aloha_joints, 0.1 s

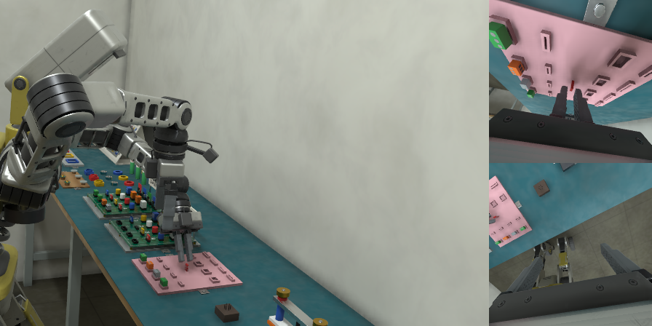R joints -13 131 34 123 -49 81 -134, 321 -243 283, 0 0 -100, 0 -100 0, 110. L joints 81 48 -101 105 -86 41 -25, 445 83 43, 13 -56 -82, 97 23 -1, 14. Torso joints 379. Base. Camera 133 -1406 695, 28 93 -24, 96 -26 12
[1.411, 0.831, -1.765, 1.836, -1.497, 0.724, -0.441, 0.13, -0.236, 2.280, 0.591, 2.143, -0.850, 1.408, -2.331, 1.00, 0.379, 0.000, 0.000, 0.000]

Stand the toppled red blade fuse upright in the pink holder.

[1.171, 0.965, -1.593, 1.819, -1.170, 0.550, -0.911, 0.13, -0.236, 2.281, 0.591, 2.143, -0.850, 1.408, -2.330, 1.00, 0.379, 0.000, 0.000, 0.000]
